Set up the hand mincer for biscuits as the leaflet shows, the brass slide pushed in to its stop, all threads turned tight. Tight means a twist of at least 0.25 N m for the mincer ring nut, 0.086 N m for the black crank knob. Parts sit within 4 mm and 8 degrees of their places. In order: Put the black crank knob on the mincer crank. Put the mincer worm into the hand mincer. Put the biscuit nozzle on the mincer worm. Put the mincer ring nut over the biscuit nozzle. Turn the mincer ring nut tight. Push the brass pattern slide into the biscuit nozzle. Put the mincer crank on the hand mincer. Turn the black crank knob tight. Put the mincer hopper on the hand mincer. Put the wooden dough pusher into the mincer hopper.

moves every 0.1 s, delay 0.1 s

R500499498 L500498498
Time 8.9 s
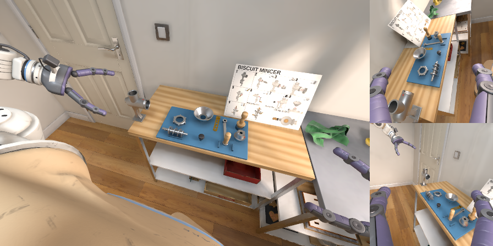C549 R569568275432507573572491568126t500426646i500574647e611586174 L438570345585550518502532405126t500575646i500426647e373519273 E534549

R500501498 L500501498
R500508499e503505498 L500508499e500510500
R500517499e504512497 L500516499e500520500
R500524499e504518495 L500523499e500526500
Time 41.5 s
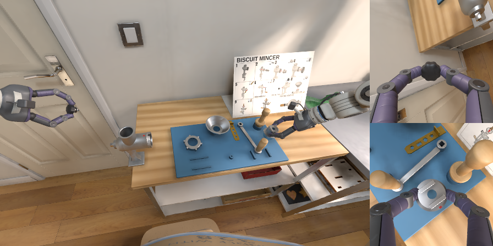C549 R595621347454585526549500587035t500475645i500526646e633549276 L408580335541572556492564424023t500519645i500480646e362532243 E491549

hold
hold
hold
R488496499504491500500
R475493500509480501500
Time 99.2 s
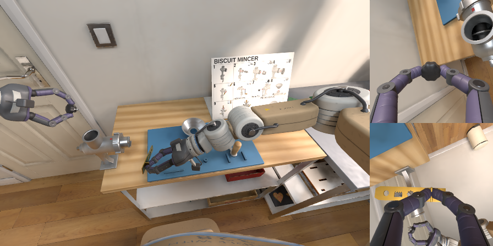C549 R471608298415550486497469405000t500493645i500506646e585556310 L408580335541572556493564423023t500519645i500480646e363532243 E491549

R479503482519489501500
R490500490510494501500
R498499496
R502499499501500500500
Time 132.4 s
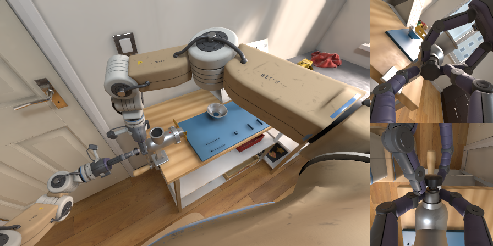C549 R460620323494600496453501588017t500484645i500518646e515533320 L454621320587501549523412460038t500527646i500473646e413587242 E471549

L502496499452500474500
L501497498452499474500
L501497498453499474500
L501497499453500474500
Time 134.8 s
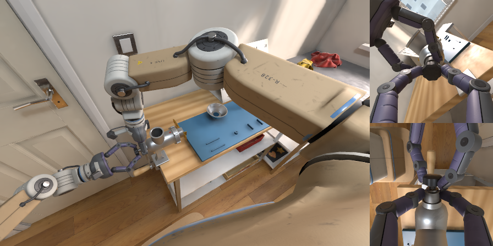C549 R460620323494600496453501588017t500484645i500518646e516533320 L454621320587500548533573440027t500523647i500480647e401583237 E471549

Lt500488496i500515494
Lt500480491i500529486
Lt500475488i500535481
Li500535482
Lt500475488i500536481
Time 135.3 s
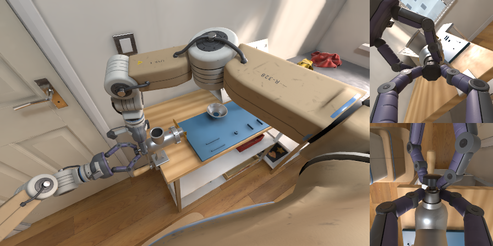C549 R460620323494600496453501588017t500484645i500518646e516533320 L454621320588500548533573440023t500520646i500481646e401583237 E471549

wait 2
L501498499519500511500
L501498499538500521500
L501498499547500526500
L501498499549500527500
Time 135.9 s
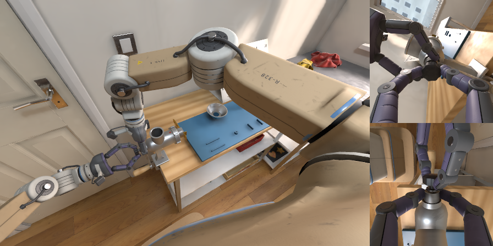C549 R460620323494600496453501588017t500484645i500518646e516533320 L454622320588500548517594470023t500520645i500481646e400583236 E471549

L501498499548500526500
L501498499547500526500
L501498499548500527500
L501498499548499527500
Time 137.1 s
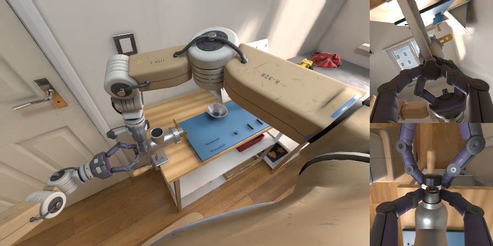C549 R460620323494600496453501588017t500484645i500518646e516533320 L454621320588501548457458580023t500520645i500480646e400581238 E471549

L501498499548500526500
L502497499549499526500
L502497499548500525500
L502497498548500526500
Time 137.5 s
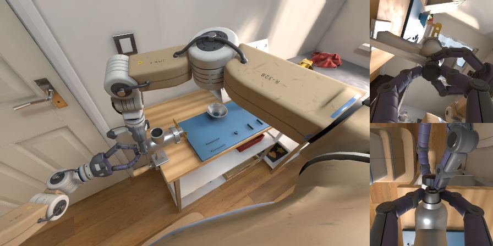C549 R460620323494600496453501588017t500484645i500518646e516533320 L454621320587500548483406531023t500520645i500480646e404583240 E471549

L502497498549500527500
L502497498549500526500
L502497498548500526500
L502497498548500526500
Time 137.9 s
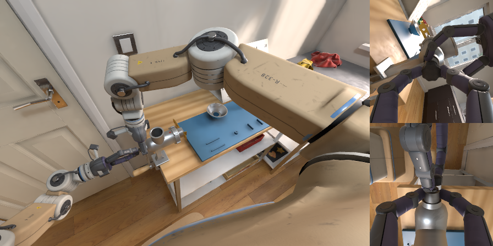C549 R460620323494600496453501588017t500484645i500518646e516533320 L454621320588500548520409464023t500520645i500480646e412586242 E471549

L502497498549500526500
L502497498548500526500
L502497498547500526500
L502498498546500525500
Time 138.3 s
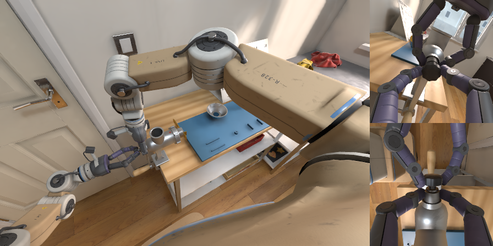C549 R460620323494600496453501588017t500484645i500518646e515533320 L454621320588500548546465418023t500520645i500481646e417589242 E471549

L502498498529500515500
L502497498512500507500
hold
hold
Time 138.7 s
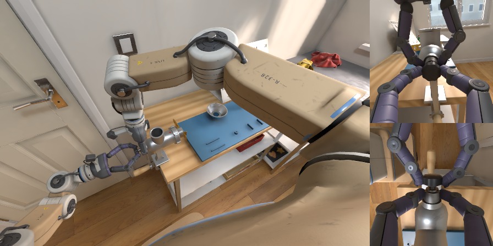C549 R460620323494600496453501588017t500484645i500518646e515533320 L454621320587500548548504413023t500520645i500480646e419589242 E471549

Lt500481492i500528487
Lt500493498i500510497
Lt500501500i500499500
Lt500503500i500497500
Lt500504500i500495500
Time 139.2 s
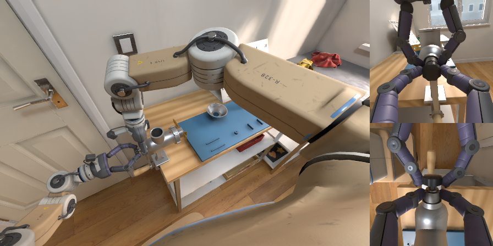C549 R460620323494600496453501588017t500484645i500518646e516533320 L454621320587500548548504413025t500521646i500479646e419589242 E471549

Lt500505500i500495500
hold
hold
L501498499497500498500
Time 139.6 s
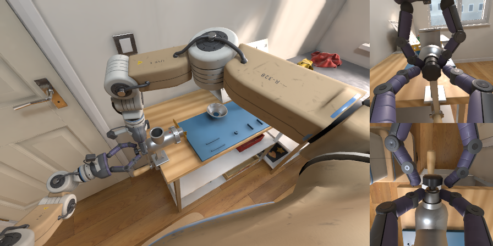C549 R460620323494600496453501588017t500484645i500518646e515533320 L454621320588500548548504413036t500527646i500474646e419589242 E471549

L501498499481500489500
L501497499463500480500
L502497498454500475500
L502498498452500473500
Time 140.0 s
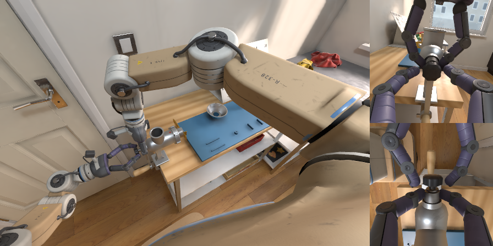C549 R460620323494600496453501588017t500484645i500518646e515533321 L454621320588500548547475415037t500527646i500473646e418589242 E471549

L501498498452500474500
L501498499451500474500
L501497499451500474500
L501497499452499474500
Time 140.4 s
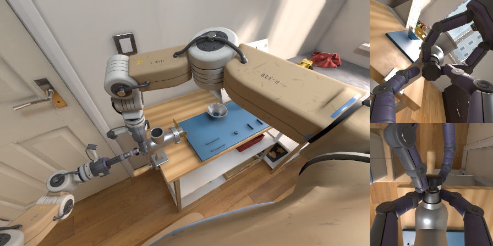C549 R460620323494600496453501588017t500484645i500518646e516533321 L454621320588500548524413457037t500527646i500473646e415588242 E471549

L501498498451499473500
L501498498452500474500
L502498498452500474500
L502498499452500474500
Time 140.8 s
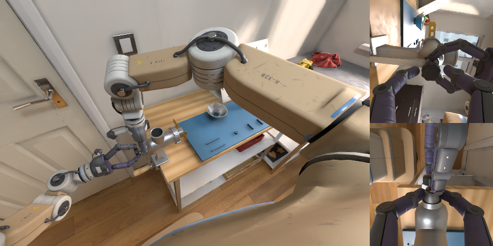C549 R460620323494600496453501588017t500484645i500518646e516533321 L454621320587500549487404523037t500527646i500473646e408585241 E471549

L501498499451500473500
L501498498451500474500
L501498498452500474500
L501498499451500474500
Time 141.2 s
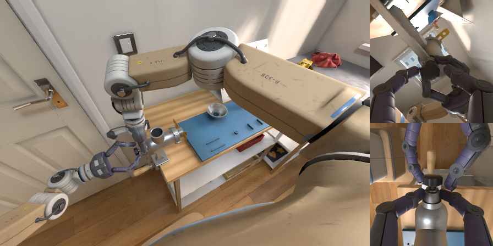C549 R460620323494600496453501588017t500484645i500518646e516533320 L454622320587500548458451576037t500527646i500473646e402582239 E471549

L501498499451500474500
L502498499453500474500
L501498499452500474500
L502498499451500474500
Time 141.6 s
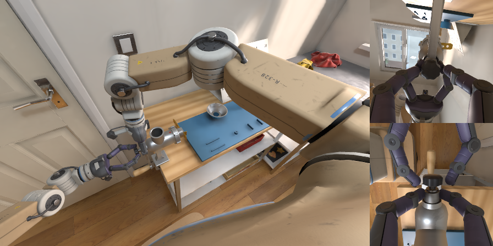C549 R460620323494600496453501588017t500484645i500518646e516533321 L454621320587500549453527584037t500527646i500473646e399581237 E471549

L502498499452500474500
L501499498451500473500
L501498499452500474500
L501498499452500474500
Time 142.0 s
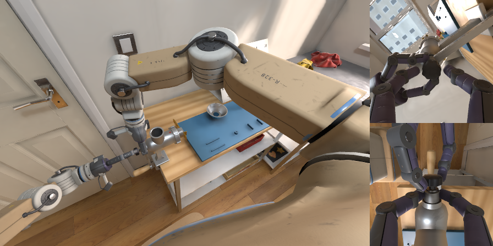C549 R460620323494600496453501588017t500484645i500518646e516533321 L454621320587500548477588541037t500527646i500473646e398582235 E471549

L502498499451500473500
L501498499452501474500
L502498499453501474500
L502498499456500476500t500494500i500505500
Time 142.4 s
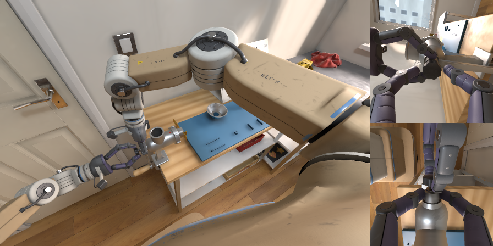C549 R460620323494600496453501588017t500484645i500518646e516533321 L454621320588500548514596474037t500527646i500473646e400583236 E471549

L502498498471500484500t500498500i500502500
Lt500490497i500515496
L501498499t500495500i500504500
Lt500501501i500503501
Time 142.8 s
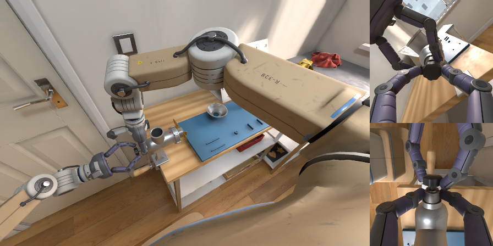C549 R460620323494600496453501588017t500484645i500518646e516533320 L454621320588500548534570438029t500523646i500478646e401583237 E471549

L501498499500500501500t500493498i500509497
Lt500483493i500524490
Lt500474488i500534482
Lt500476489i500532483
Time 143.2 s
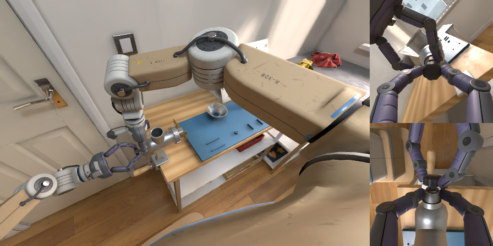C549 R460620323494600496453501588017t500484645i500518646e516533321 L454621320588500548534571438025t500522646i500481645e401583237 E471549

Lt500475489i500533483
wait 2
L501498499519500510500
L501498499538500521500
L502498499548500526500
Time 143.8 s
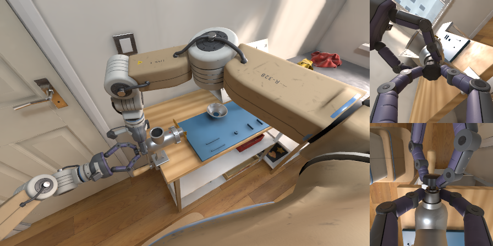C549 R460620323494600496453501588017t500484645i500518646e515533321 L454621320588500548527583451023t500521645i500481645e401583237 E471549

L501498499548500526500
L501498499548500526500
L501499499549500527500
L501498500549500526500
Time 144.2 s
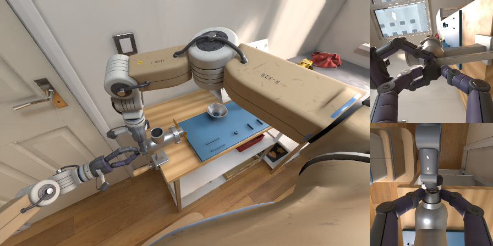C549 R460620323494600496453501588017t500484645i500518646e515533321 L454621320588500548491598517023t500521645i500481645e399583236 E471549

L501498500548500526500
L501498500549499526500
L501498500548499526500
L501498500548500526500
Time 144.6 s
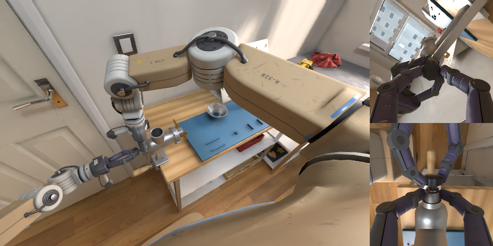C549 R460620323494600496453501588017t500484645i500518646e515533321 L454622320588500548460556573023t500521645i500481645e399582236 E471549

L501498500548500527500e508500508
L501498499548500526500
L502498499549500526500
L502498499549500526500
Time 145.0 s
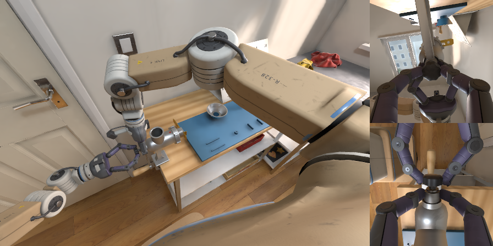C549 R460620323494600496453501588017t500484645i500518646e516533320 L454622320588500547454480586023t500520645i500481645e400581238 E471549

L502498499549499526500
L501497499548500526500
L501497499547500525500
L502497499549500526500
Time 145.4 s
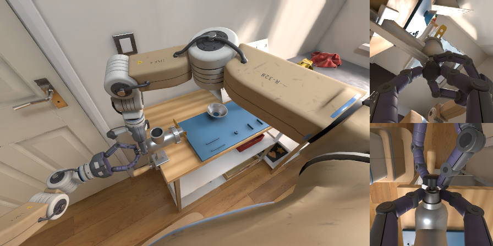C549 R460620323494600496453501588017t500484645i500518646e516533321 L454622320588501547474417549023t500520645i500481645e404583240 E471549

L502498499549500526500
L502497499547500525500
L502497498548500526500
L502497498548500526500
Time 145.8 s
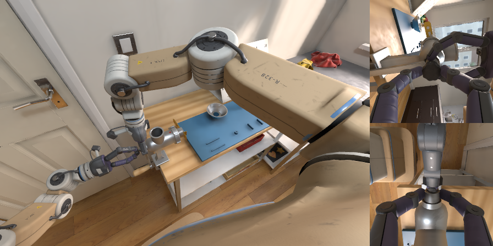C549 R460620323494600496453501588017t500484645i500518646e516533321 L453622320588500547510402483023t500520645i500481645e412587242 E471549

L502498498549500526500
L502498498549500526500
L502498498548500526500
Rt500523489i500465481 L502498498547500526500e499499500
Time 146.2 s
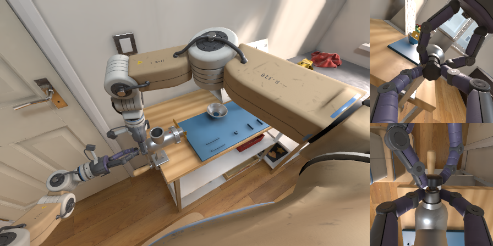C549 R460620323494600496453501588017t500484645i500518646e515533321 L454621320588500548540445427023t500521645i500481645e418588242 E471549

L502498499544500524500
L502498499529500516500
hold
L502498499502500501500
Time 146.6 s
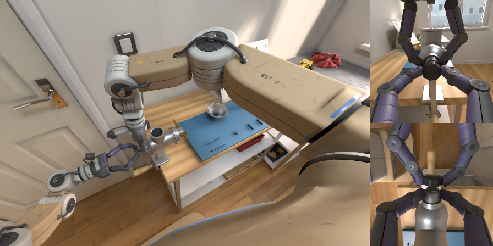C549 R460620323494600496453501588017t500484645i500518646e515533321 L454621320588500548548500412023t500521645i500481645e418589243 E471549

hold
hold
L502498498500500500500
hold
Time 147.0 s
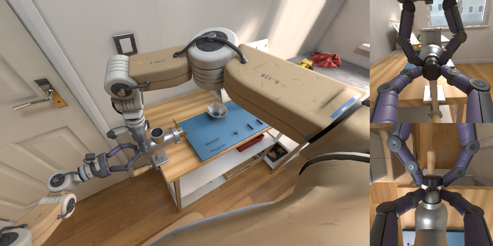C549 R460620323494600496453501588017t500484645i500518646e515533321 L454621320588500548548501412023t500521645i500481645e418589243 E471549

hold
hold
Lt500480492i500530486
Lt500491497i500513496
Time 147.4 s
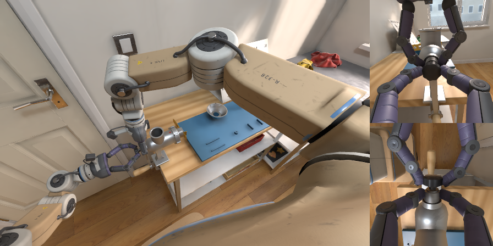C549 R460620323494600496453501588017t500484645i500518646e515533321 L454621320588500548548502412023t500520645i500481645e418589242 E471549

Lt500501500i500499500
Lt500503500i500497500
L502497499t500504500i500496500
hold
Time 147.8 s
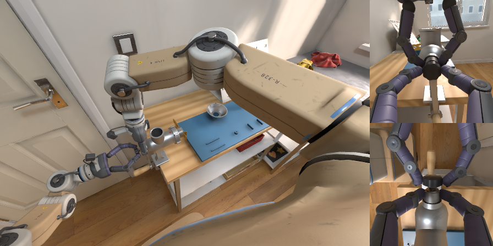C549 R460620323494600496453501588017t500484645i500518646e515533321 L454621320588500548548501412029t500524645i500478646e418589242 E471549

hold
Lt500501500i500498500
L501498498499500500500t500501500i500497500
L501498498483500491500i500497501
L501498499465500481500t500501501
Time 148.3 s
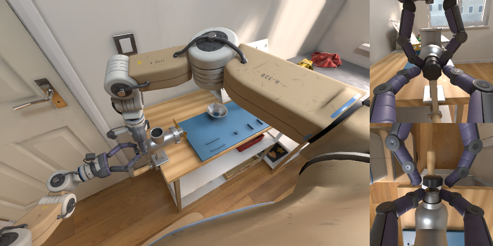C549 R460620323494600496453501588017t500484645i500518646e515533320 L454621320588500548548498412035t500526646i500475646e418589242 E471549

L501498499454500475500
L501498498451500474500
L501498498451500473500
L502498498451500473500
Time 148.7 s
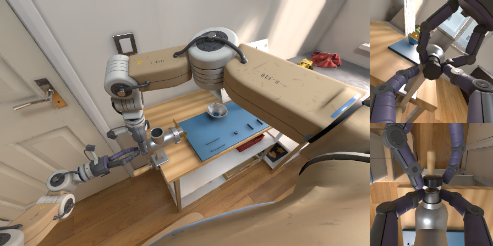C549 R460620323494600496453501588017t500484645i500518646e515533321 L454622320588500548535432435038t500527646i500473647e415588242 E471549

L502498498450500473500
L502498498451500474500
L501498499451500474500
L501498498451500474500
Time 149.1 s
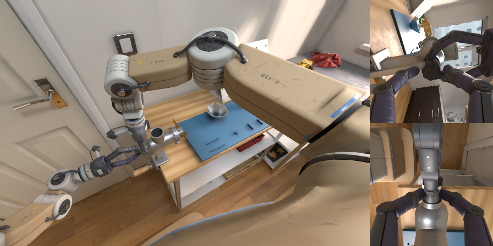C549 R460620323494600496453501588017t500484645i500518646e515533321 L454622320588499548501400498038t500527646i500473647e409585241 E471549

L501497499452500474500
L501497499451500474500
L502498498452500474500
L501498498451500474500
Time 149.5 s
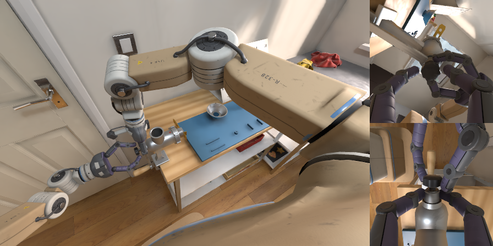C549 R460620323494600496453501588017t500484645i500518646e516533321 L454622320588499548470422554038t500527646i500473647e402583239 E471549

L502498498451500474500
L501498499452500474500
L501498499452500474500
L501498499451500474500
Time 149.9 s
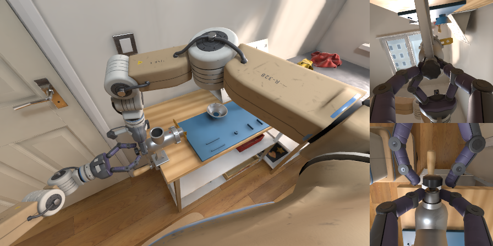C549 R460620323494600496453501588017t500484645i500518646e516533321 L454622320587499549451500587038t500527646i500473647e399582237 E471549

L502498499452500474500
L502498499452500474500
L501498499451501473500
L501498499451501473500
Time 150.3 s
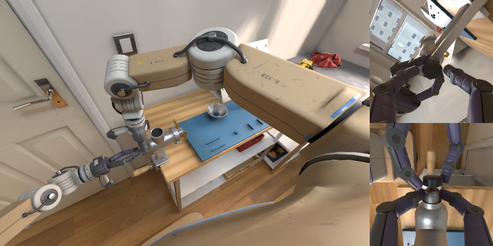C549 R460620323494600496453501588017t500484645i500518646e516533321 L454621320587500549466571562038t500527646i500473647e398582235 E471549

L501498499451500474500
L502498499452500474500
L502498499451500473500
L502498499452501474500
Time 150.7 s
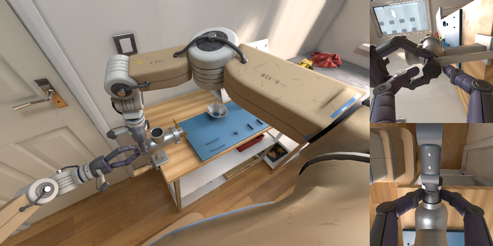C549 R460620323494600496453501588017t500484645i500518646e516533321 L454621320587500549501600499038t500527646i500473647e399583235 E471549

L501498499452501474500
L501498500453500474500t500495500i500504500
L502498499467500482500t500494500i500511500
L502498498486500492500t500494500i500505500
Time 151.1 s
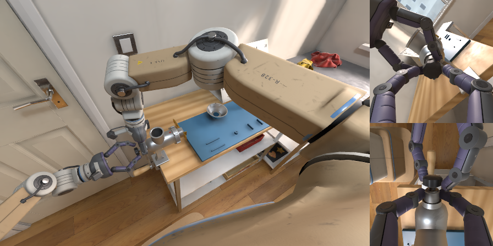C549 R460620323494600496453501588017t500484645i500518646e516533320 L453622320587500549534571439033t500525646i500475647e402583238 E471549

Lt500499500i500505500
Lt500495498i500505498
L502497499t500486495i500520493
Lt500476490i500531485
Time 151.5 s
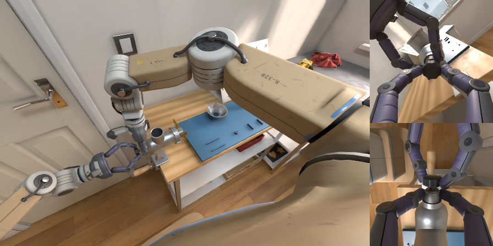C549 R460620323494600496453501588017t500484645i500518646e516533320 L454622320587500549536566435026t500522646i500480647e403583239 E471549

Lt500473488i500536481
Lt500474488
hold
Lt500475489i500534482
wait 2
L501498499519500511500
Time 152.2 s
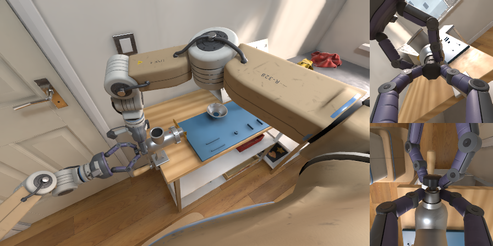C549 R460620323494600496453501588017t500484645i500518646e516533320 L454621320587500548536567435023t500520646i500481646e403583239 E471549

L501498499538500522500t500474488i500536481
L501497499549500527500
L502497499549500527500
L502498499548499527500
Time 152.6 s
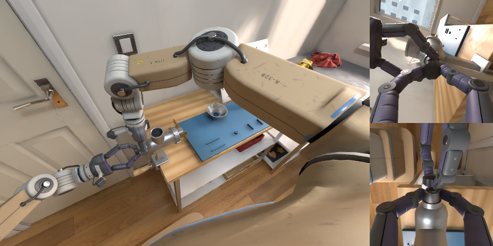C549 R460620323494600496453501588017t500484645i500518646e516533321 L454621320588500548512597478023t500520646i500481646e401583237 E471549

L502498499549499528500
L501498498550500528500
L501498499548500527500
L501499499549500527500
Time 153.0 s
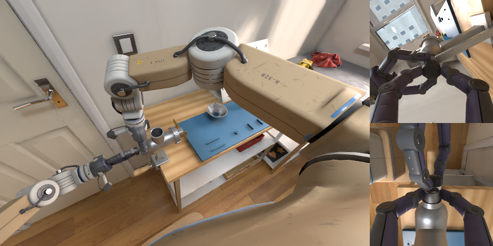C549 R460620323494600496453501588017t500484645i500518646e516533321 L454621320587500549474585546023t500520646i500481646e399583235 E471549

L501498499549499527500
L501498499549499527500
L501498499549499527500
L501498500549500527500
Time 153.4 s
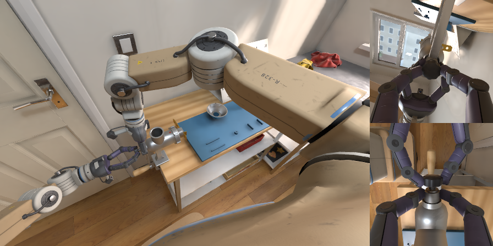C549 R460620323494600496453501588017t500484645i500518646e516533321 L454621320587500549452522585023t500520646i500481646e398582235 E471549

L501498500549500527500
L501498500550499527500
L502498499550499527500e511503508
L502498499548499527500
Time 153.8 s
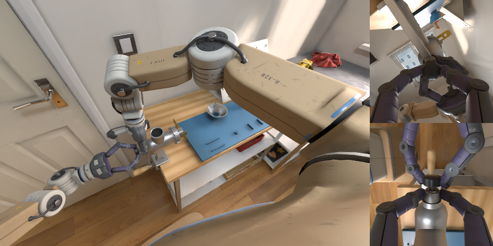C549 R460620323494600496453501588017t500484645i500518646e516533320 L454621320587499548459446573023t500520646i500481646e399582237 E471549

L502498499549499527500
L501497499549500526500
L502498499550500527500
L502497499549500526500
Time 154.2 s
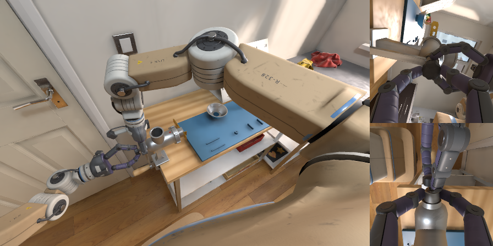C549 R460620323494600496453501588017t500484645i500518646e516533320 L454621320588500548490402517023t500520646i500481646e403583240 E471549

L502497499549499526500
L502497499549499527500
L502497498549500527500
L502497498549500526500
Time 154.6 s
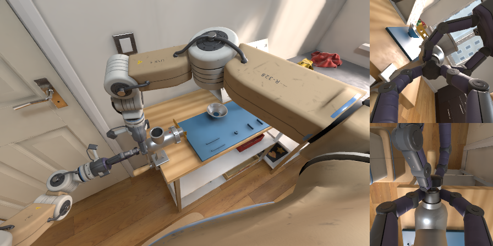C549 R460620323494600496453501588017t500484645i500518646e516533321 L454621320588500548527418450023t500520646i500481646e411586241 E471549

L502498499549500526500
L502498499550500527500
L502497498546500525500
L502497498529500516500
